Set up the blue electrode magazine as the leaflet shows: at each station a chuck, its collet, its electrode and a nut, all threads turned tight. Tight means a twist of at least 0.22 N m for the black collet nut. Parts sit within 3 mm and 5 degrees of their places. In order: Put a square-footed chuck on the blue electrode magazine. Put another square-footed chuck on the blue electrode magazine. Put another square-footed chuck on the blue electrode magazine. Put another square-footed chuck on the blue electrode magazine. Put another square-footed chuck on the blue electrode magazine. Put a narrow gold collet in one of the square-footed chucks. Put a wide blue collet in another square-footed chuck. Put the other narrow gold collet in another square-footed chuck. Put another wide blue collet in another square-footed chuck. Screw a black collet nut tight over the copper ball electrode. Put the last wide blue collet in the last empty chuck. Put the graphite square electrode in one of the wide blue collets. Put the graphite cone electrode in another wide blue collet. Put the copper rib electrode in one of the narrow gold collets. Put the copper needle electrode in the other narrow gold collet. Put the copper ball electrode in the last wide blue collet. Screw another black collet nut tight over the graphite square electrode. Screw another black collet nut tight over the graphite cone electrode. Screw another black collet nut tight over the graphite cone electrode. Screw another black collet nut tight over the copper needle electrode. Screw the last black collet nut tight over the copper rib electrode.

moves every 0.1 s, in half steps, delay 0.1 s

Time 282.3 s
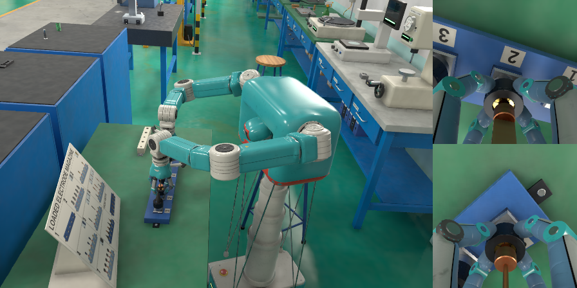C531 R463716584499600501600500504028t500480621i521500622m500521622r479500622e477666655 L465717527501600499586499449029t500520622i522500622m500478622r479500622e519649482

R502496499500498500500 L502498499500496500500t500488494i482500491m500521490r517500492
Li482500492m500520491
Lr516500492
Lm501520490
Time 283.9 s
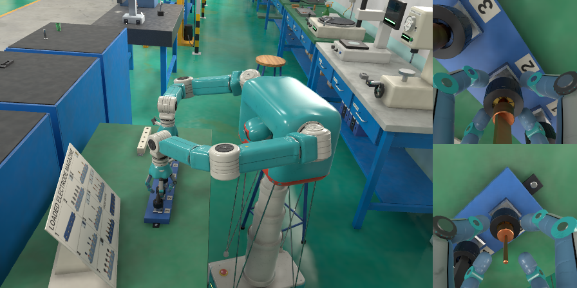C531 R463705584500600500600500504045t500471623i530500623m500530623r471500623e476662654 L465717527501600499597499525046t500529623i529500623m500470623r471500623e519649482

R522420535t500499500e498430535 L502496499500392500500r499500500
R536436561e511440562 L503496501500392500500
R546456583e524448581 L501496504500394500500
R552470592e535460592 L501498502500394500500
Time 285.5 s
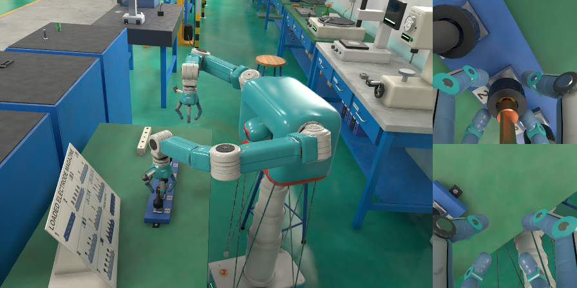C531 R483683618500600501600500504047t500470623i530500623m500530623r471500623e491638689 L465717526499600500404499472047t500530623i530500623m500470623r470500623e520649480

R503498501
hold
L503496501t500496500i496500500m500503500r503500500
Lt500488500i488500500m500511500r512500500
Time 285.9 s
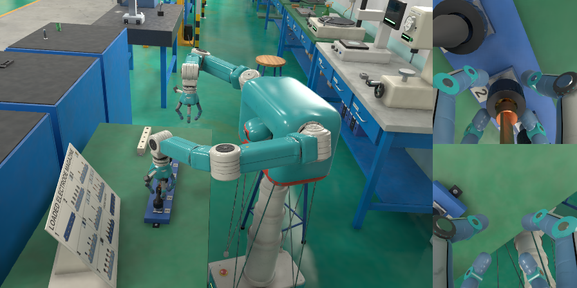C531 R483683618500600501600500504047t500470623i530500623m500530623r471500623e491638689 L464717526499600500405499468047t500530623i530500623m500470623r470500623e520649481

L503496501500502500500m500511500
Lt500492497i488500495m500511496r511500496
Lt500482490i474500485m500526486r527500485
L502500499t500476485i468500478m500532479r534500478
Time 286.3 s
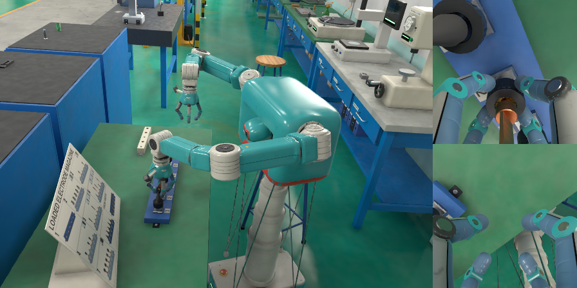C531 R483683618500600501600500504047t500470623i530500623m500530623r471500623e491638689 L465717527499600500405499468032t500522623i521500623m500477623r476500623e520649481

L502498499500504500500t500481489i474500485m500526485r528500483
L502498499500542500500t500480488i472500483m500529483r531500481
L502500499500586500500t500479488i472500482m500529482r532500480
L503500501498606501500m500530482
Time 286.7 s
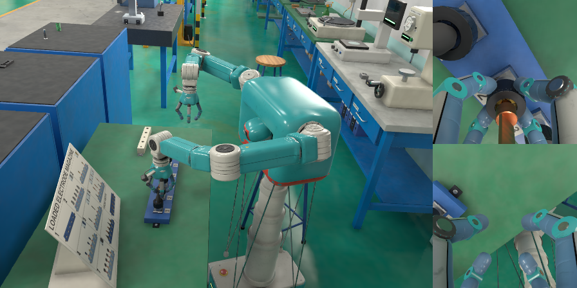C531 R483683618500600501600500504047t500470623i530500623m500530623r471500623e491638689 L465717526499600501401499489030t500521622i520500622m500478622r477500622e520649481

L503498501498612501500t500477487i470500480m500532480r534500478
L503498501498614501500t500474484i466500476m500535476r537500474
L502500499500614500500t500472481i463500471m500538471r540500469
L504500499500614500500t500471479i462500469m500539469r541500467
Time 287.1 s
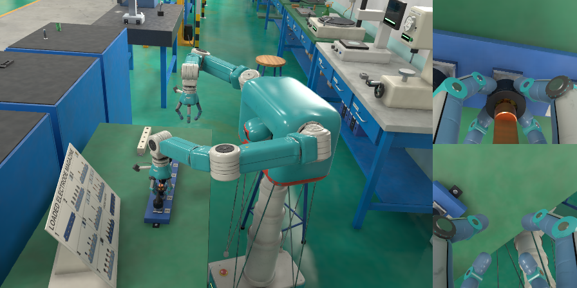C531 R483683618500600501600500504047t500470623i530500623m500530623r471500623e491638689 L464717527500600501425499566029t500521622i520500622m500478622r478500622e520649481

L504498499498614501500t500471480
L504498499498614501500r540500468
L504498499498610501500
L503498497500586500500
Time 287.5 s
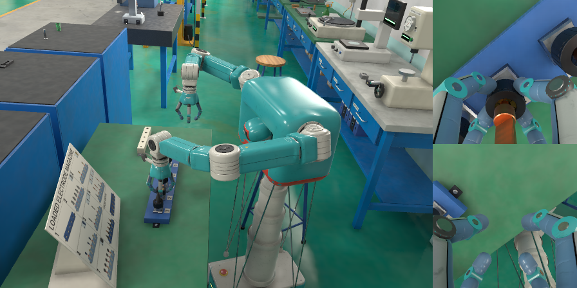C531 R483683618500600501600500504047t500470623i530500623m500530623r471500623e491638689 L464717527501600501500499600029t500520622i520500622m500479622r478500622e520650481

L503498497500556500500
L503498497500540500500
L503498497498538501500
L503498497498538501500
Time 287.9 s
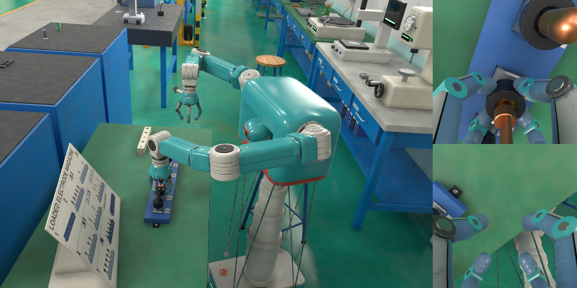C531 R483683618500600501600500504047t500470623i530500623m500530623r471500623e491638689 L464717527501600501541499591029t500520622i520500622m500479622r478500622e520650481

L503498497498536501500
L503498497500528500500
L502496499500498500500
hold
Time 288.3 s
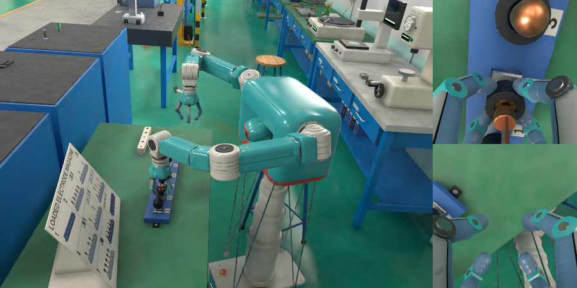C531 R483683618500600501600500504047t500470623i530500623m500530623r471500623e491638689 L464717527501600501559499581029t500520621i520500621m500478622r478500622e519650482

Li462500471m499540469
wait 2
Lt500474484i465500475m499537473r538500472
Lt500487494i482500491m499519491r520500491
Lt500501500i500500501m500500501r500500501
L502496499500498500500t500502500i501500500m500499500r499500500
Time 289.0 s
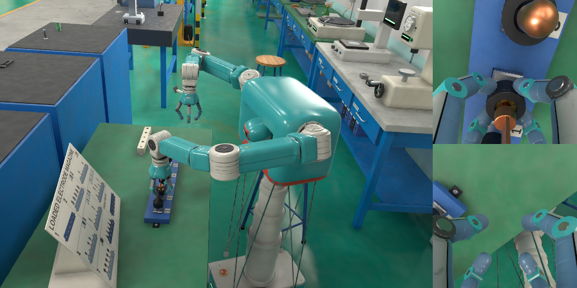C531 R483683618500600501600500504047t500470623i530500623m500530623r471500623e491638689 L464717527501600501555499584030t500520622i520500622m500478622r477500622e519650482

L504484499t500503500i502500500m500498500r498500500
L504470499t500503499i503500499m500497499r497500499
L502448499t500505500i506500500m500495500r495500500
L504432500t500506501i507500500
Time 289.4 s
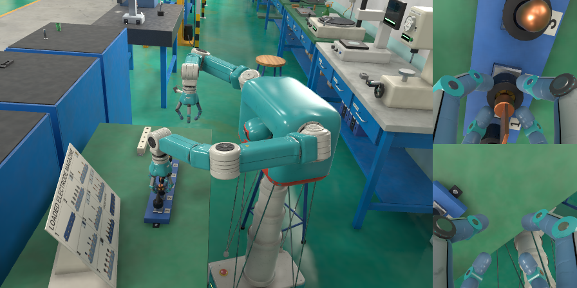C531 R483683618500600501600500504047t500470623i530500623m500530623r471500623e491638689 L464713527501600501554499584037t500525622i524500622m500475622r474500622e519648481

L512414498i505500501
L523406487m500498501
L553426465i501500500
L584456445
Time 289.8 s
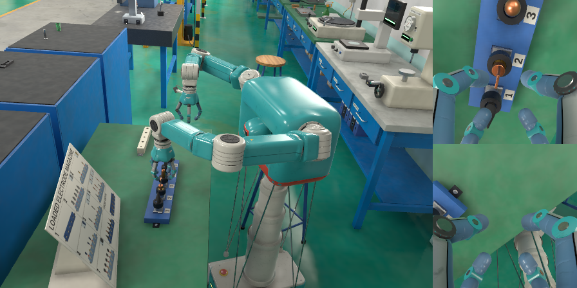C531 R483683618500600501600500504047t500470623i530500623m500530623r471500623e491638689 L468695525500600501554499584046t500530623i530500623m500471623r471500623e521639477

L600476432
L602480431
L603482433
L603484433
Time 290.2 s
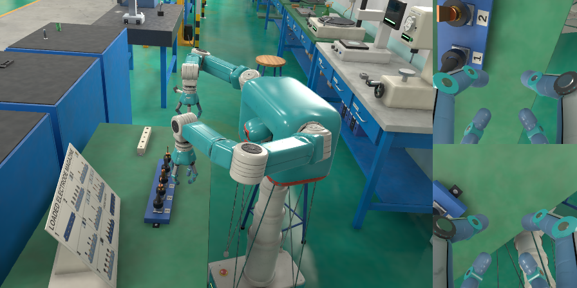C531 R483683618500600501600500504047t500470623i530500623m500530623r471500623e491638689 L488690510500600501554499584047t500530623i530500623m500470623r470500623e534634457

L603484433
L603484433
L601484434
L597486435e613476453
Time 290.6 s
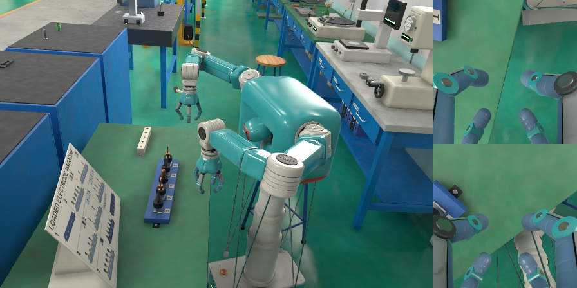C531 R483683618500600501600500504047t500470623i530500623m500530623r471500623e491638689 L510687496500600501554499584047t500530623i530500623m500470623r470500623e554631441

L581488448499502498500
L559488463
L531492480
L510498492500500500500
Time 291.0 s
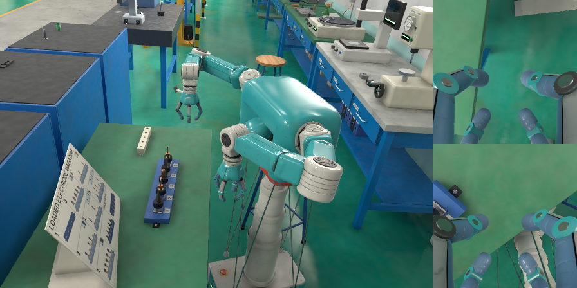C531 R483683618500600501600500504047t500470623i530500623m500530623r471500623e491638689 L526684485500600501555499584047t500530623i530500623m500470623r470500623e575626433

hold
L501498502
hold
hold
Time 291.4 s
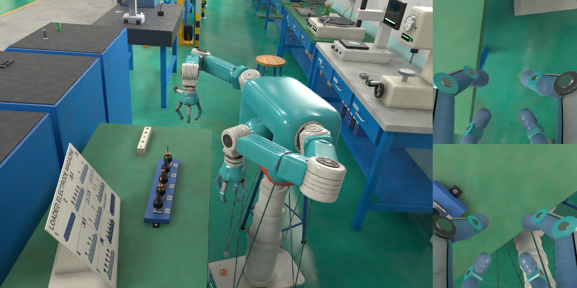C531 R483683618500600501600500504047t500470623i530500623m500530623r471500623e491638689 L526684485500600501555499584047t500530623i530500623m500470623r470500623e577626433

hold
hold
hold
hold
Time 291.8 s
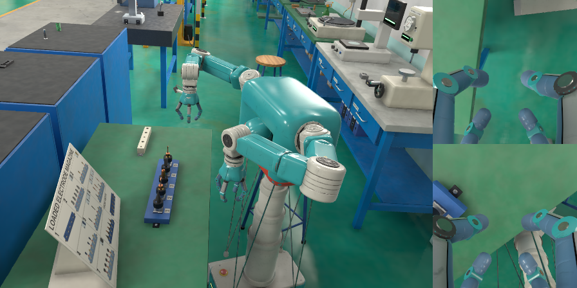C531 R483683618500600501600500504047t500470623i530500623m500530623r471500623e491638689 L526684485501600501555499584047t500530623i530500623m500470623r470500623e576626433

hold
hold
hold
hold
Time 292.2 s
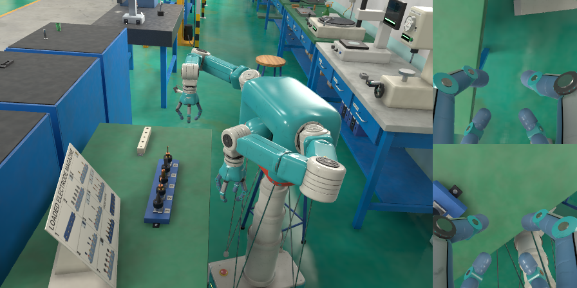C531 R483683618500600501600500504047t500470623i530500623m500530623r471500623e491638689 L526684485501600501555499584047t500530623i530500623m500470623r470500623e576626433

done
